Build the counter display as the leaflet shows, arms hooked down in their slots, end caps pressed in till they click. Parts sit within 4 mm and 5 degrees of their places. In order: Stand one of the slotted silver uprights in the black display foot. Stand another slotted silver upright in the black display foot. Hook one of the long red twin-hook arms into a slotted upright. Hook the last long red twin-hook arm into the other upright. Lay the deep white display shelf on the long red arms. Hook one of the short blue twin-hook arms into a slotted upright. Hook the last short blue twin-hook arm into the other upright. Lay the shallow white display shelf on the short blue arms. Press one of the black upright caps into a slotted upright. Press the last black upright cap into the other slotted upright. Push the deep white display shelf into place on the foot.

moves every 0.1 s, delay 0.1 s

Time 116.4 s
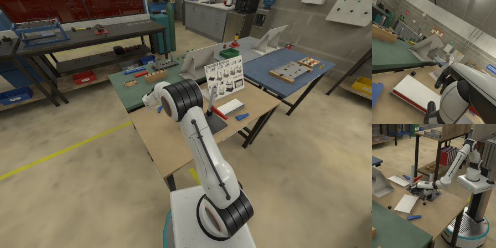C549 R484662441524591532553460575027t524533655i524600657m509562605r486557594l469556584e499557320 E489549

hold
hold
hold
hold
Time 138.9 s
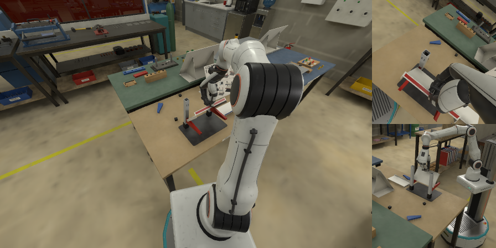C549 R541627394519592466440539570000t523561674i532580677m510578676r486561580l469559572e537534296 E489549

R509509485512500509500
R509510485512500509500
R508511486512500509500
R508513487512500509500
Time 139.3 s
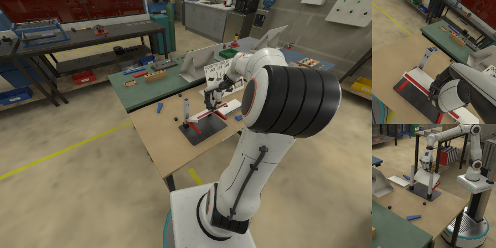C549 R543633389507598483436518575000t523561674i532580677m510577676r486561580l469559572e538530285 E489549

R508514487512500509500
R508515488511500508500
R507515489511501508500
R506516490511501508500
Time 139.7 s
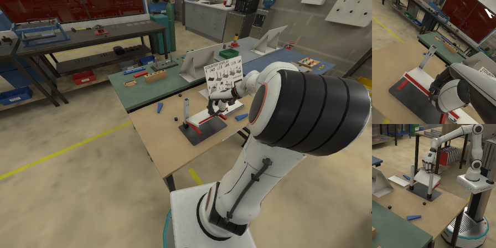C549 R546640385495600500435497576000t523561674i532579677m510577676r486561580l469559572e539529279 E489549

R506515491511500508500
R506513493510501506500
R505512495508501505500
R503509496507501505500
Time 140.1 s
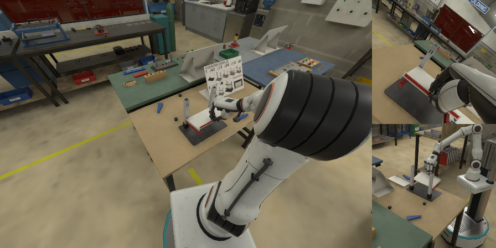C549 R548646383487598515437480575000t523561674i532579677m510577676r486561580l469559572e540530279 E489549

R503507497506501504500
R503504498504501502500
R501501498502500501500i498483493m497483489
R501499499501500501500
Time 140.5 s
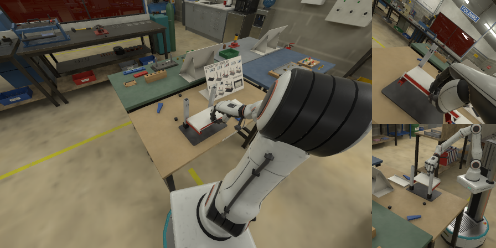C549 R548649382483596521439473574000t523561674i532579677m508577676r486561580l469559572e542530281 E489549

R501499499
Rt501524489i497484493m502484491
hold
hold
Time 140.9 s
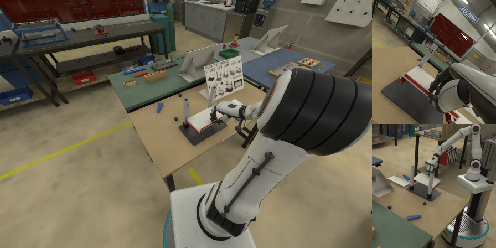C549 R549649382483596521439472574000t524561674i533579677m509577676r486561580l469559572e543530281 E489549

R499499499
R498499498501501501500
R497499498
R498500498501500501500
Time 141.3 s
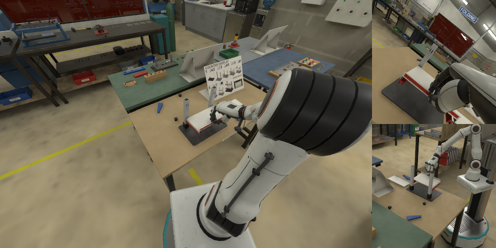C549 R548650382482596522439472574000t524561674i533579677m509577676r486561580l469559572e542530281 E489549

R499501498502500502500
R501502498504500503500
R501503498504500503500t499525489
R501504498504500502500
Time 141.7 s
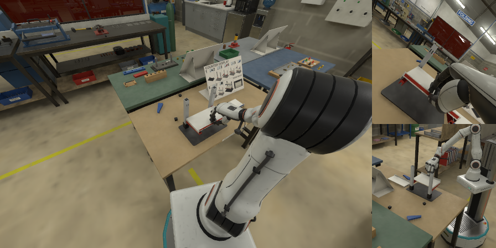C549 R548651382479594526440467573000t524561674i533579677m509576676r486561580l469559572e544530282 E489549

R501504498504500502500
R501504498503500503500
R501504498503500503500
R501503498503500503500
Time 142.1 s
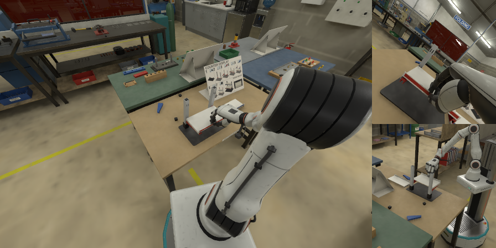C549 R548653381476592531442461571000t524561674i533579677m509577676r486561580l469559572e546531285 E489549

R501503498503500502500
R500504499503500502500
R500504499
R500498500499500500500
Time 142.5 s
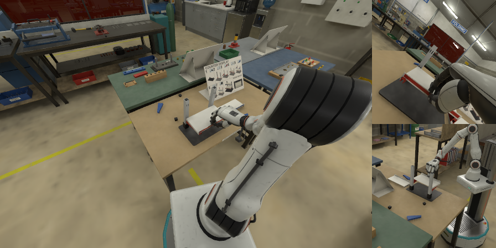C549 R548654381474590534443457570000t524561674i533579677m509577676r486561580l469559572e548532286 E489549

hold
R499498500500500500500
R500499499
hold
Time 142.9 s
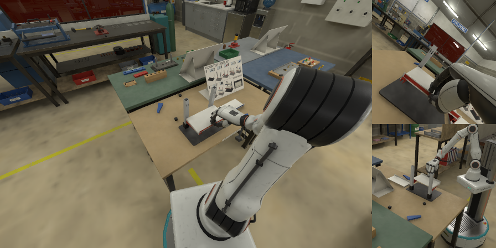C549 R548654381475591533442458570000t524561674i533579677m509577676r486561580l469559572e547532285 E489549

hold
R500499500
R500499501501499501500
R500499501501498501500
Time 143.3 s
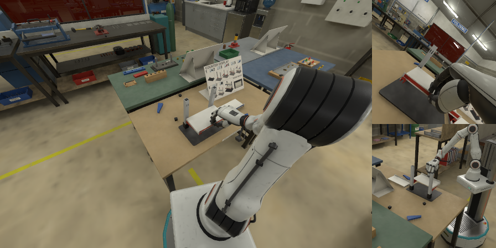C549 R548654381475591533442458570000t524561674i533579677m509577676r486561580l469559572e548532286 E489549

R501499502500497501500
hold
R501498501501498500500
hold
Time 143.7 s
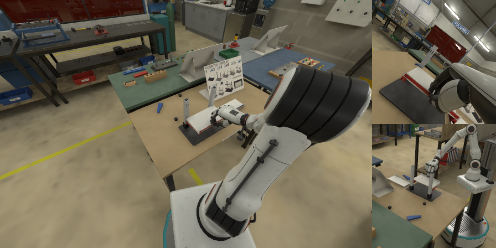C549 R548654382473591532440458568000t524561674i533579677m509576676r486561580l469559572e549533288 E489549

R500498500
R500499499
hold
R500500499
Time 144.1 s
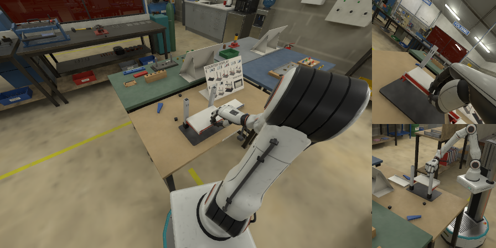C549 R548655382473591533439458567000t524561674i533579677m509576676r486561580l469559572e549533288 E489549

R499500499
hold
Rt498525489
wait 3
R499500499500499500500
R499500499500498500500
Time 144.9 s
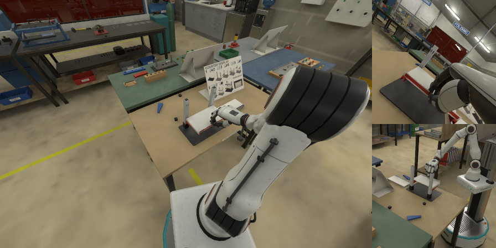C549 R548655382473591533439458567000t523561674i533579677m509576676r486561580l469559572e550533288 E489549

R498499499
R498499499501499501500
R498500499501499501500
R499500499500499500500
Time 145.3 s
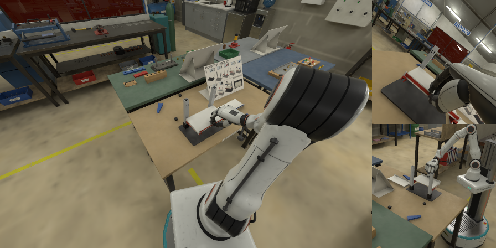C549 R548655382472590532438457566000t523561674i533579677m509576675r486561580l469559572e550533289 E489549

R500499499500499500500i497483493m498486492
hold
hold
R499501500500500500500t498520492i497486495m500488494
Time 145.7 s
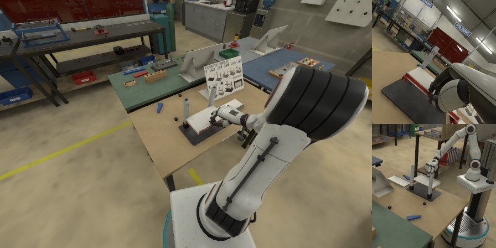C549 R548655382472591532438458566000t523561674i533580677m508576675r486561580l469559572e550533289 E489549

Rt499508497i499495498m500496498
Rt500499500i500501500m500501500
Rt500499500i500501500m500501500
Rt500498500i500501500m500501500
Rt500498500i500502500m500502500
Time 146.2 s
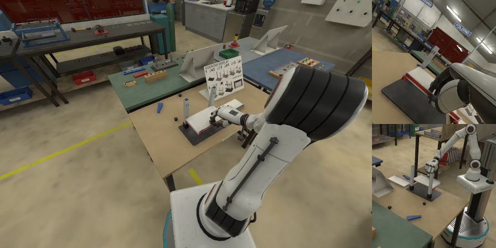C549 R547655382472591532438458566001t523558674i533582678m508578676r486561580l469559572e550533289 E489549

Rt500494500i500505500m500506500r500499501l500499501
Rt499489501i500506500m500507501r500496504l501497504
Rt498490502m501506501r500497509l501496505
Rm501504501l501498507
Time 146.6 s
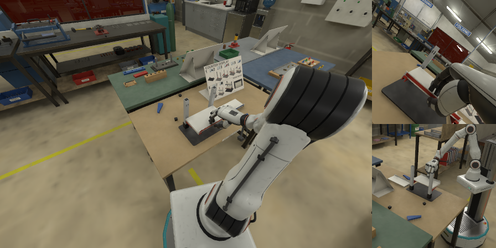C549 R547655382472591532438458566017t522548675i533588678m508585677r486557585l469556576e550533289 E489549

Rt499497501r500500504
Rr500500503l501499503
Rr500500503l501500503
Rr500500503
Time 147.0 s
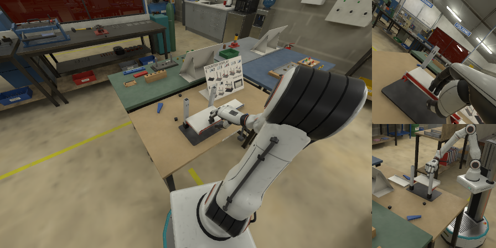C549 R547655382472591532438458566021t521545676i533588678m509587677r486557591l470555582e550533289 E489549

Rr500500503l500500502
Rl500500502
R499498501
R498496502
R497496503
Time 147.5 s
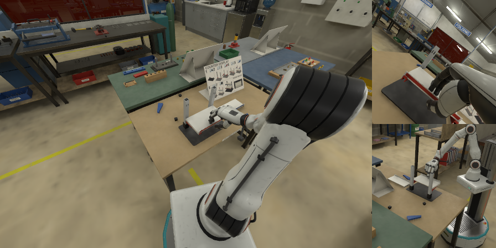C549 R547655382472591532438458566021t521545676i533588678m509587677r486557593l470555585e550533289 E489549

R497496503
R497497504
R497498504
R498499502
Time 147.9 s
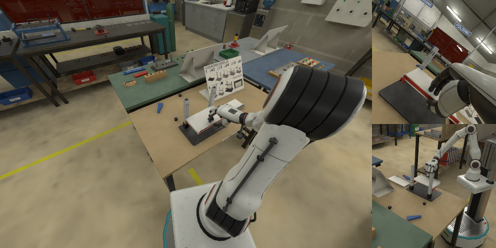C549 R546654384472591532438458566022t521545676i533588678m509587677r486557594l470555585e549533289 E489549

R498499501m500501501
R498499502
Rt500502500
Rt500503500
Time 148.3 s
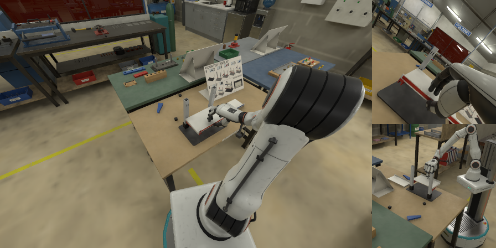C549 R546653385472591532438458566024t522542677i533588678m509588678r486557594l470555585e549533289 E489549

Rt499504500
hold
Rt499505499
R499499500
R500497499t499506498
R501493498
R502487496
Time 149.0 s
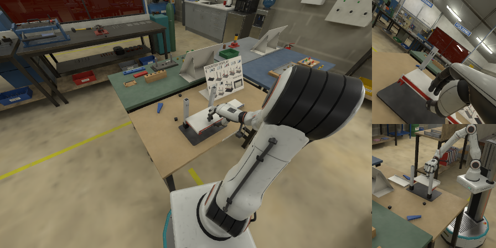C549 R546653385472591532438458566023t521544677i533588678m509588678r486557594l470555585e548533288 E489549

R502482495
R502480495
R502481496t500499500
R502485498t500497501
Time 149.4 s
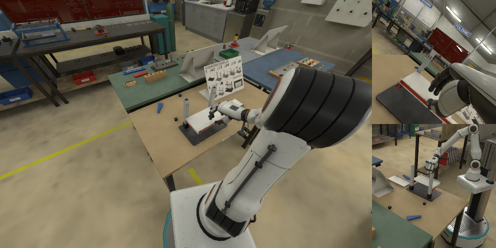C549 R547645383472591532438458566019t521548676i533588678m509588678r486557594l470555585e545531282 E489549

R501488499
R500490500
R500491500
R500492499
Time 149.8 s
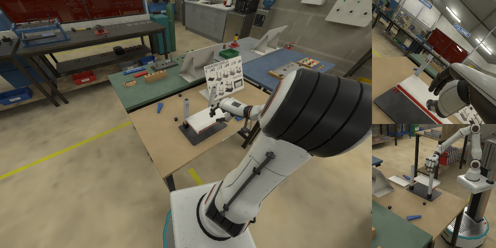C549 R547640383472591532438458566022t521545677i533588678m509588678r486557594l470555585e543530280 E489549

R500492499
R500493500
R500494500
R499496500
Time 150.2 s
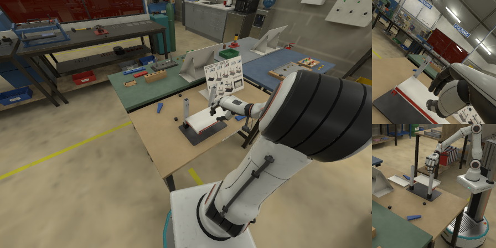C549 R547637383472591532438458566022t521545677i533588678m509588678r486557594l470555585e542530278 E489549

hold
R500499499
hold
hold
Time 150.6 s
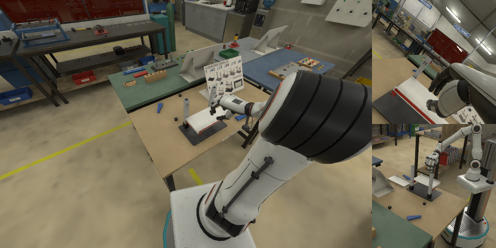C549 R547636383472591532438458566022t521545677i533588678m509588678r486557594l470555585e542530278 E489549

hold
hold
hold
R499500500
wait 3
B502497500
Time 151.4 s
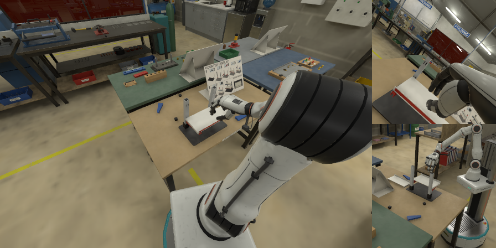C549 R547636383472591532438458566022t521545677i533588678m509588678r486557594l470555585e542530278 E489549

B509487500
R501500501 B518475500
B526464500
B531458500
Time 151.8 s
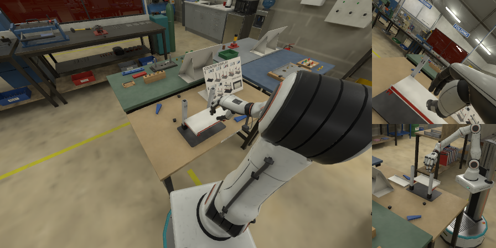C549 R552640392472591532437458565022t521545677i533588678m509588678r486557594l470555585e549534290 E489549

B532456501
B529459501
B523467500
B515479500
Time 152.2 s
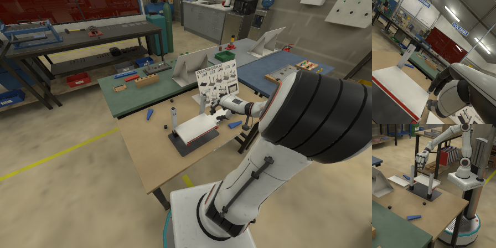C549 R550635386472591532438458566022t521545677i533588678m509588678r486557594l470555585e546528282 E489549

hold
hold
hold
hold
